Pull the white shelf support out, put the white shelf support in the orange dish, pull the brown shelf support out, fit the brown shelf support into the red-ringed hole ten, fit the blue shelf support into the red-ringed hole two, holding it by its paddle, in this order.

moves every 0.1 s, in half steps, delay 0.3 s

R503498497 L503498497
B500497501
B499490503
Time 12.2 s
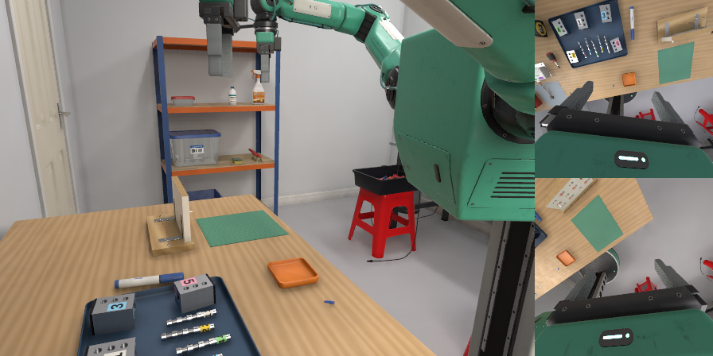C516 R500498519500600501502499600110e585453556 L483498405500600499502501600110e505455315

R503498501 B498480506
B497469509
B497459512
B497451515
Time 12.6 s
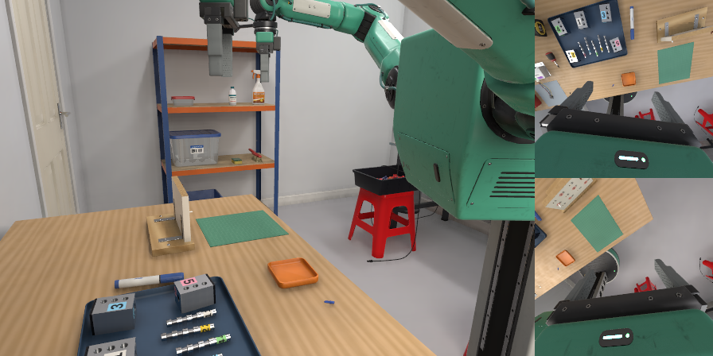C516 R499498520500600501502499600110e584453558 L483498406500600500502500600110e505455317

B496445517
L500500500 B495438519
B495434520
B496432521
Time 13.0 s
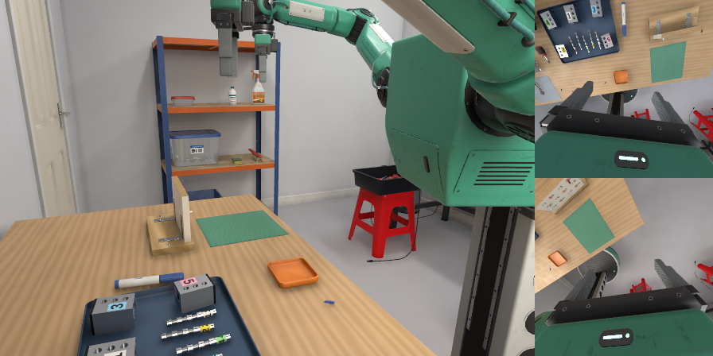C516 R497498535500600501498499600110e581453573 L485498420500600499498501600110e510455329

B496431521
B495431521
B495434520
B496439518
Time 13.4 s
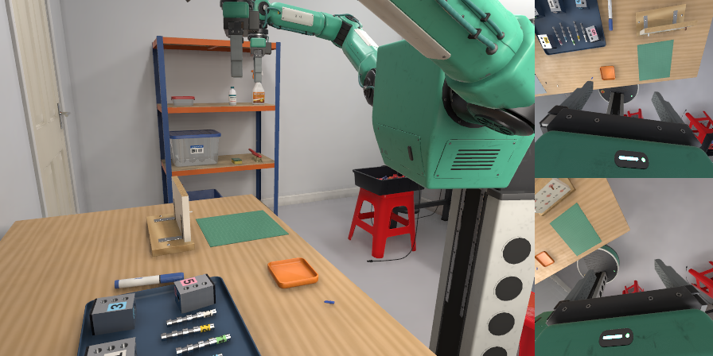C516 R492498556499600501492499600110e574453597 L486498440500600499492501600110e516455351

B496444517
B496451515
B497459512
B498468509
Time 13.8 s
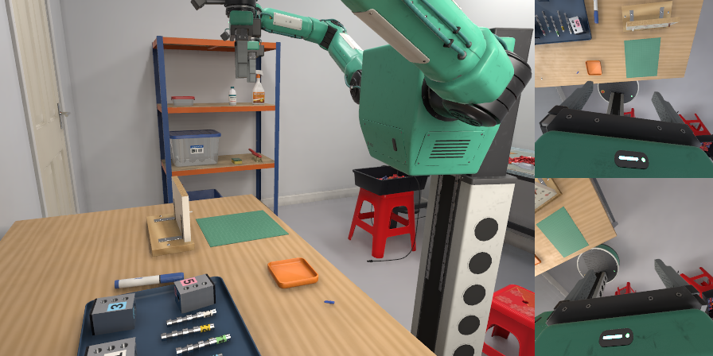C516 R486499576500600500486500599110e565453623 L487498461500600499486501599110e522455373

B498479507
B499490504
hold
hold
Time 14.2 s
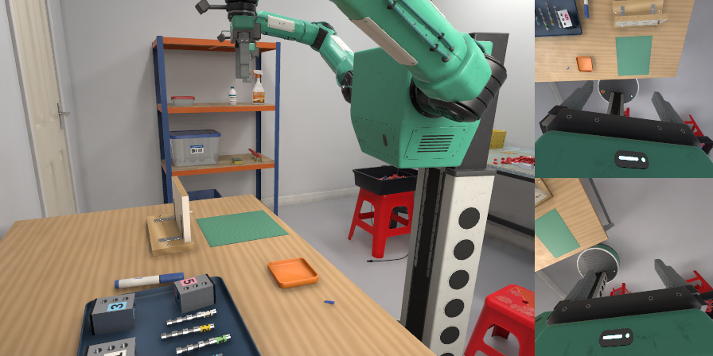C516 R481499588500600500483500599110e558453638 L486498473500600499483501599110e525455387

hold
hold
L499514503499498503460
L496532495499498507460
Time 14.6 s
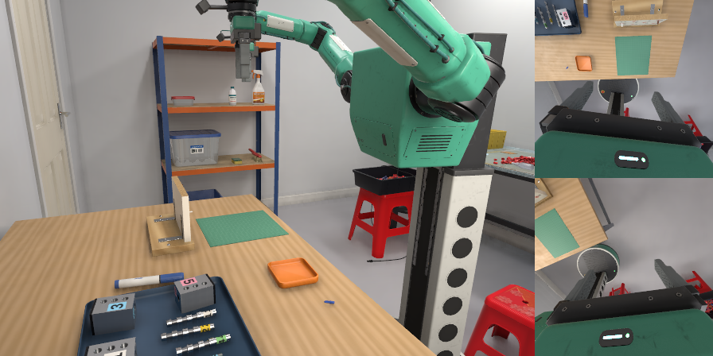C516 R481498587500600501483499598110e557453641 L486498472500600499483501598110e525455389

L489562490499496512460
L483586486497494517460
L479602487495492519464e489532490
L478606490496492521500e488532492
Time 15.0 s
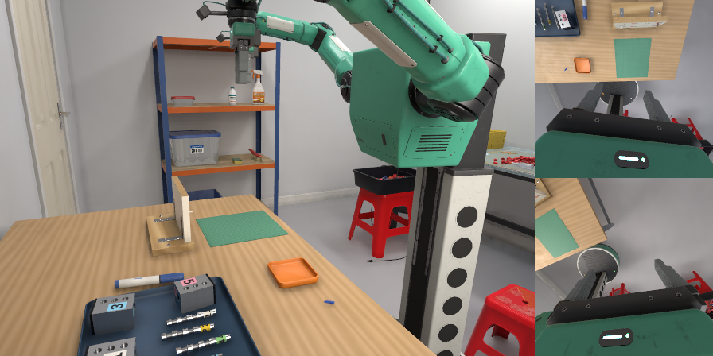C516 R481499588500600500483500598110e557453641 L485503473497600499482501598068e525456389

L478606490496492521500e485536496
L477608488495492519500e482540499
L477608488495492519500
L477606488494492520500
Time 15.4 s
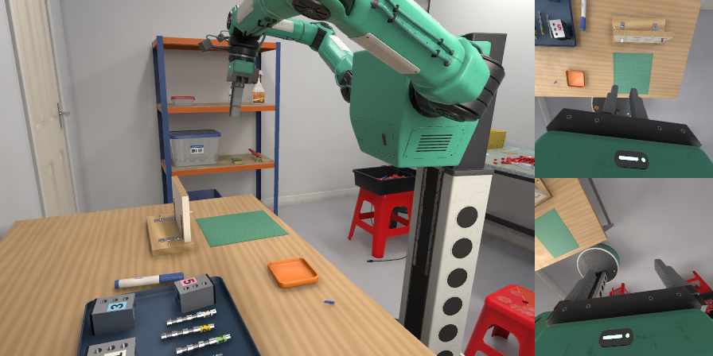C516 R481498588500600501483499598110e557453641 L480524470484599495476501597022e523462386

L477606488494492522500
L477606488494492520500
L479604487494492520500
L477602488494492520500
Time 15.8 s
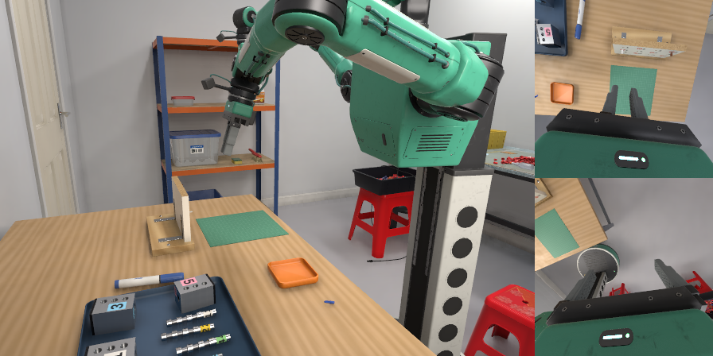C516 R481498588500600501483499598110e557453641 L475547468470595490470501595022e519471387

L474590485495494518500
L469574485497496512500e484544518
L467556484497496508500e489532514
L467540484498498505500
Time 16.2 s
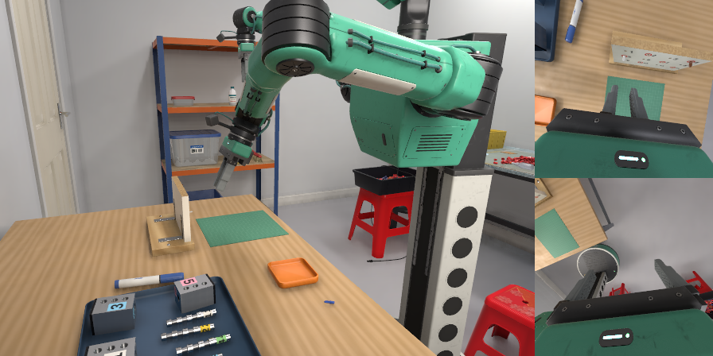C516 R481498588500600501483499598110e557453641 L470569466458589484465501594022e514482391

L475524487
L484510489
hold
hold
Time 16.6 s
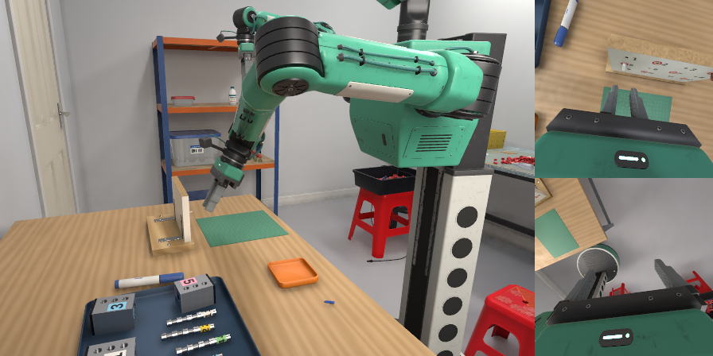C516 R481499588500600501483499598110e557453641 L463580464454587481463500593022e511489394

L502498499
hold
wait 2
L504496498
L505496498
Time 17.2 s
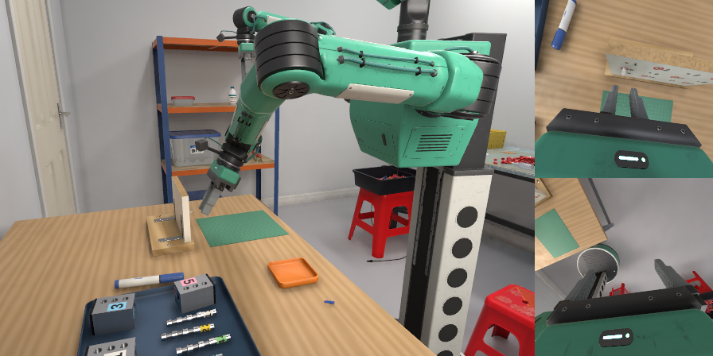C516 R481499588500600501483499598110e557453641 L461581463454587482463500593022e511491393

hold
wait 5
L494498492501498502500
L485498487501498502494
L479500483500498500500
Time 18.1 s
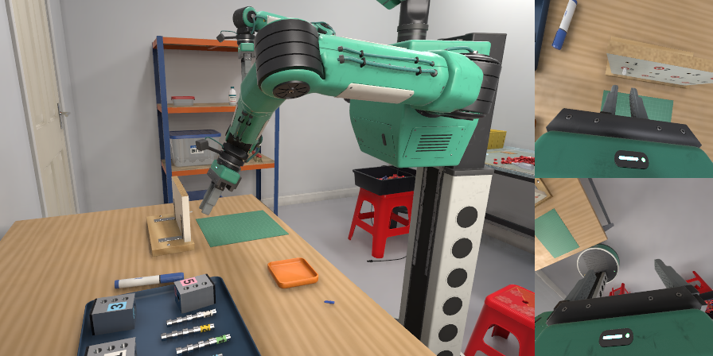C516 R481499588500600501483499598110e557453641 L462581463454587482463500593022e511490393

L477500484
L481498487
L485498491
L493498494
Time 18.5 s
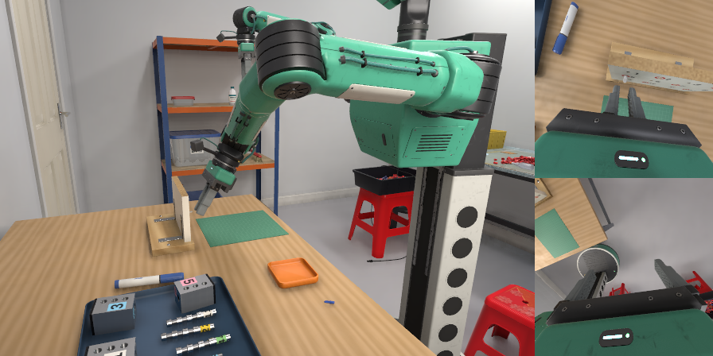C516 R481498588500600501483499598110e557453641 L458581460454587481462500593016e512491392

hold
hold
hold
L502498499500500500484
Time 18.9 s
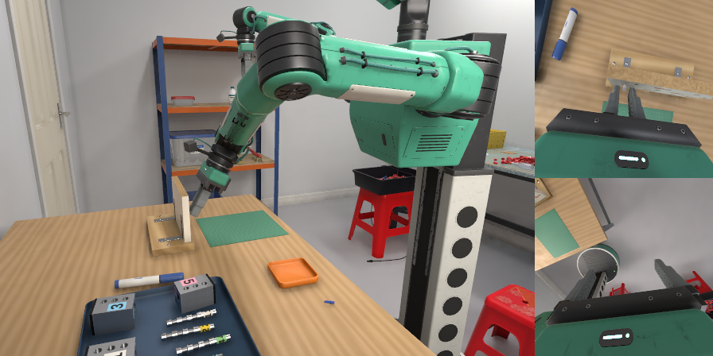C516 R481499588500600501483499598110e557453641 L455581459454587481462500593016e512491392

hold
hold
hold
hold
hold
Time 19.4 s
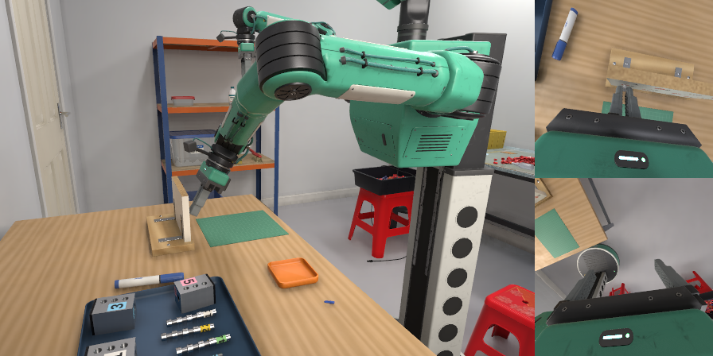C516 R481499588500600501483499598110e557453641 L455581459454587481462500593006e512491392

L510498502
L518498505502500499500
L526498508501500497500
L534496507
L544496496501500497500
L559496480502498495500
L575496458505500491500
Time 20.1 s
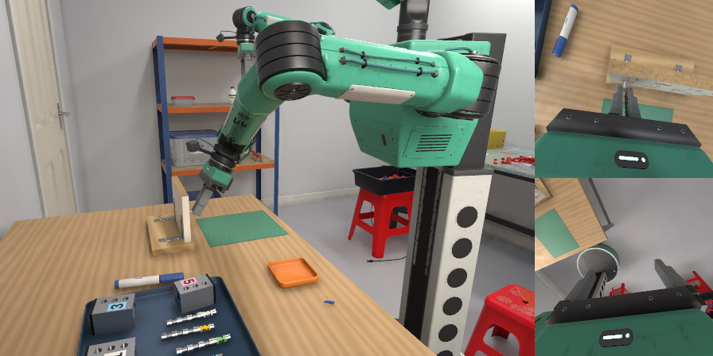C516 R481499588500600501483499598110e557453641 L458581460455587481462500593006e512491392

L587494440506500489500
L591492429505500487500e551482423
L593492428503500488500
L594492430503500488500
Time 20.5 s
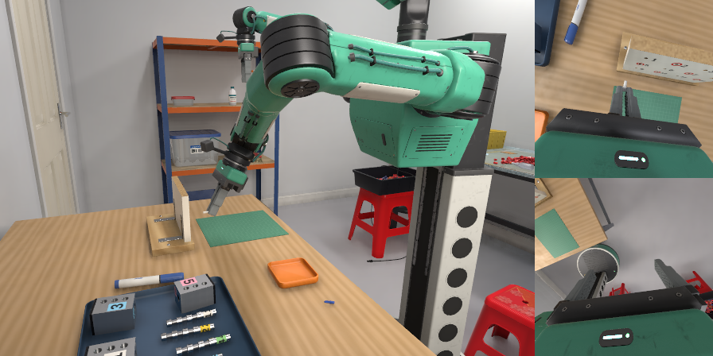C516 R481499588500600500483500598110e557453641 L469581456458589483462500592006e515490385

L596492429505500487500
L595492427505500487500
L593494428505500487500
L586496433504498489500e587496431
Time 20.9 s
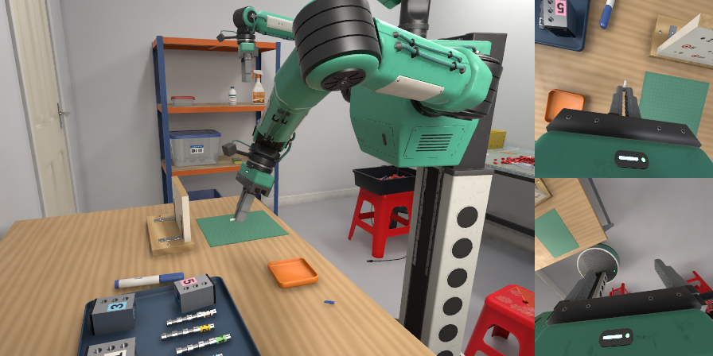C516 R481498588500600500483499598110e557453641 L488579442465593486462500593006e527487369

L579500441504498489500e582504444
L560518454503500492500e569534454
L544540465501500493500e548552466
L527562477e519548483
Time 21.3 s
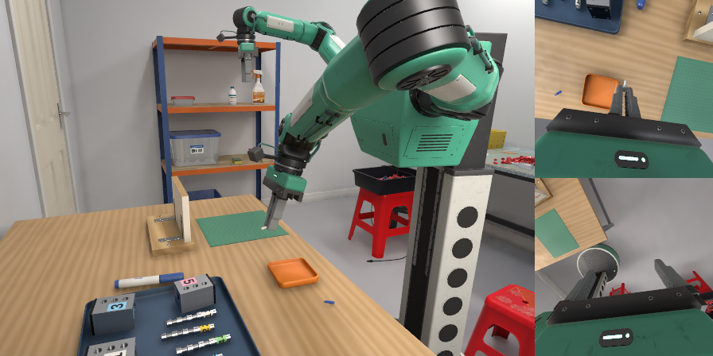C516 R481498588500600500483499598110e557453641 L507578428473596490462499592006e545486352

L517568488e505550491
L509556496e499550498
L504536498e501538497
L502514499e503520501
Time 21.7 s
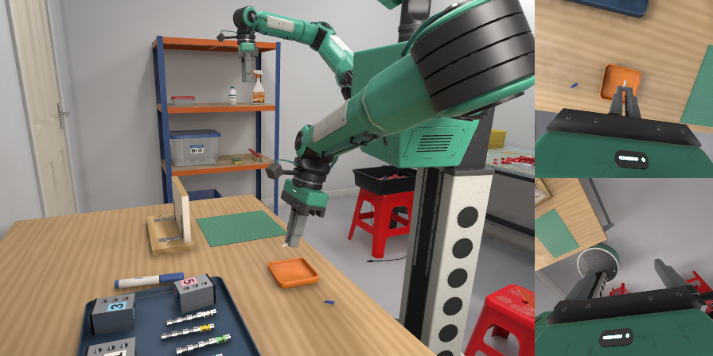C516 R481498588500600501483499598110e557453641 L516585420478597491462500592006e556494345

hold
hold
hold
hold
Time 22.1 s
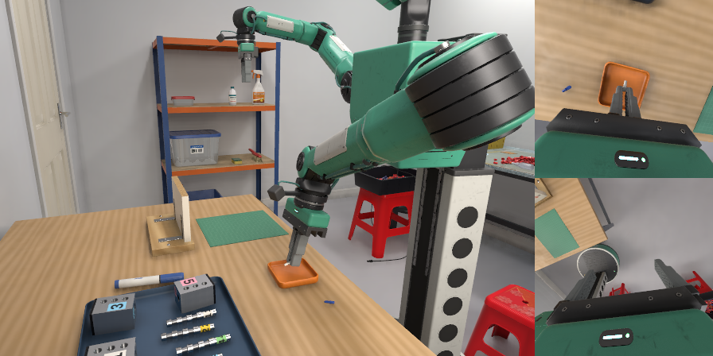C516 R481499588500600501483499598110e557454641 L517594420478597491462500592006e556502344

hold
L502510499
L502522499
L500528500
L500524500
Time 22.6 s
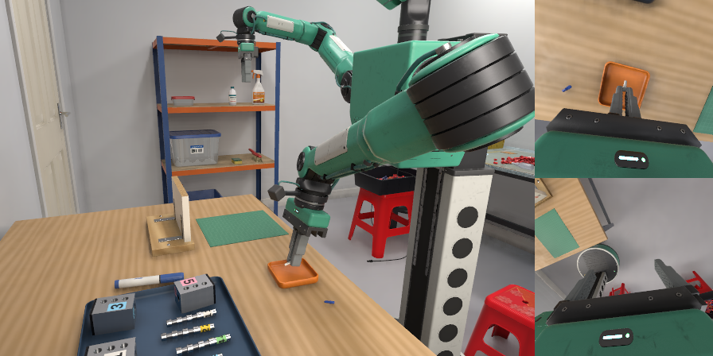C516 R481498588500600501483499598110e557453641 L517594420478597491462500592006e556502344

hold
R504498498
L504500498
hold
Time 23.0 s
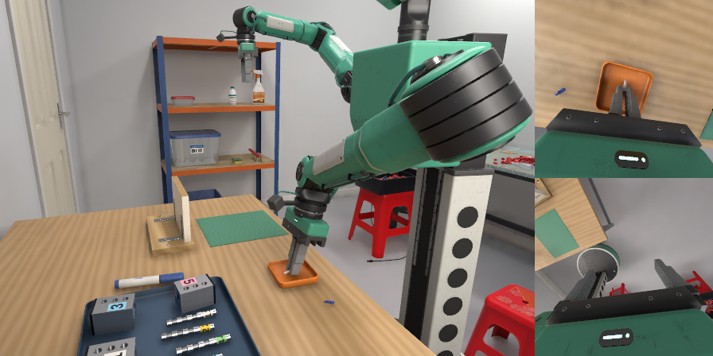C516 R481498588500600501483499598110e557453641 L517599420478597491462500592006e555505345

L502500499500502500512
hold
hold
hold
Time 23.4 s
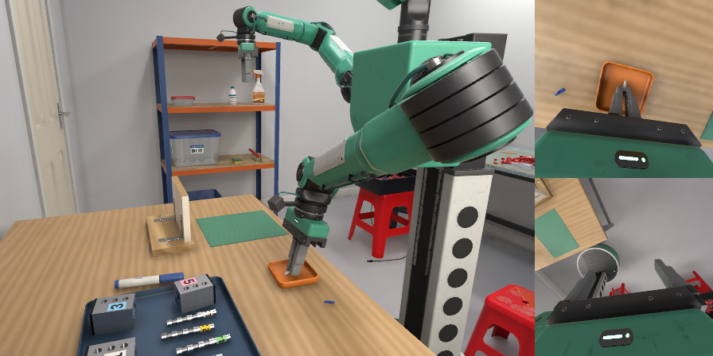C516 R481498588500600501483499598110e557453641 L517599420478597491462500592006e555505345

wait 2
L502484499
L503466501
L498436505
L494416511e502454499
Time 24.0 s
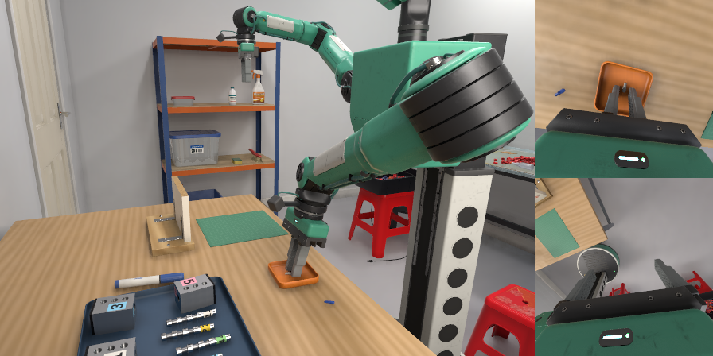C516 R481498588500600501483499598110e557453641 L517599420478597491463500593018e555505345

L480414524499498503500e478450514
L464428542498500505504
L448452560495500509500
L437470574494500511500
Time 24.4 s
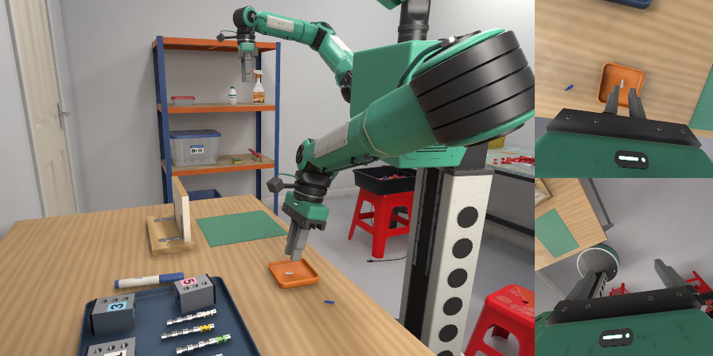C516 R481498588500600501483499598110e557453641 L516588421478597491463500593018e557499344

L431486581495500513500
L428492584497500512500
L430494584497500512500e414498586
L429494582495500513500
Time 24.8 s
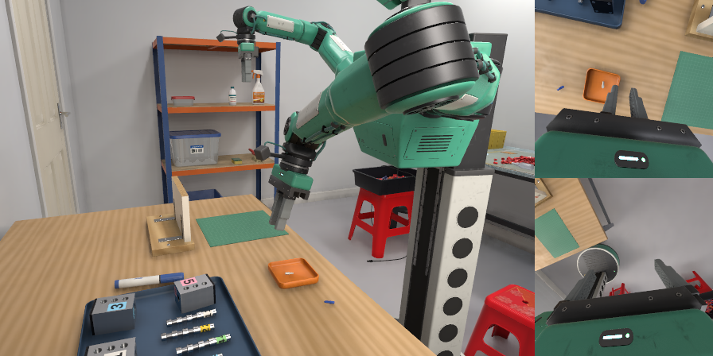C516 R481498588500600501483499598110e557453641 L506577432472595488462501593022e542493354

L429494582495500513500
L427496583495500513500
L429494582495502513500
L431494581495502513500
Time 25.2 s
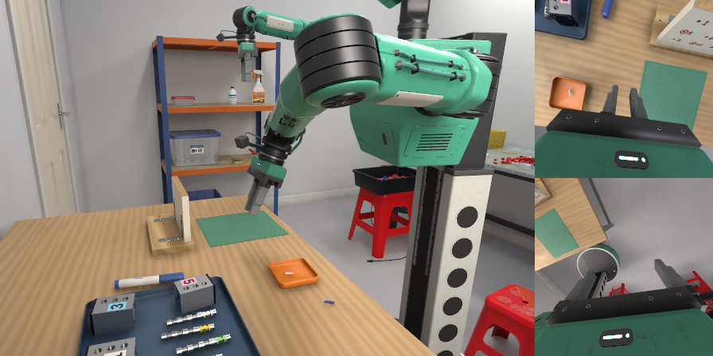C516 R481498588499600501483499598110e557453641 L491575450464592485462501592022e524493372

L429492582496500515500
L429492582498500514500
L428494580497500512500
L429494577495500513500
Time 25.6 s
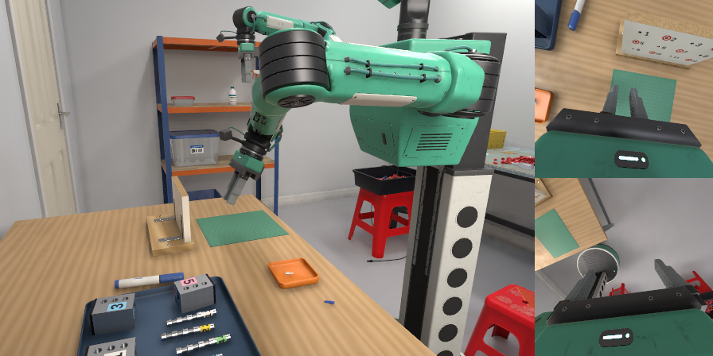C516 R481499588500600501483499598110e557453641 L475575467456588481462501593022e512494391

L435494570495502513500
L442494556496502511500
L449496538499502507500
L456496519501500506500
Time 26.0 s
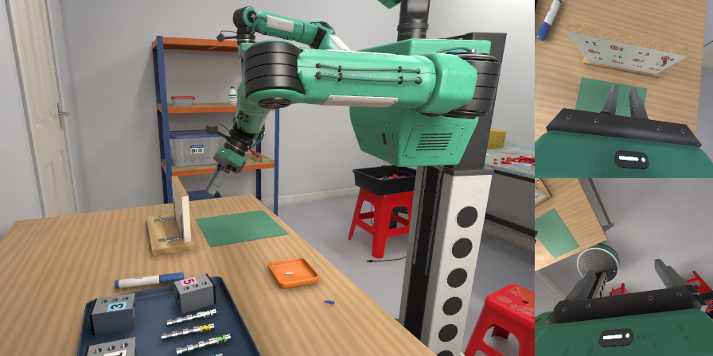C516 R481498588500600501483499598110e557453641 L460574485449583478462501592022e505496411

L469498505500500504500
L481498497
L494498496
hold
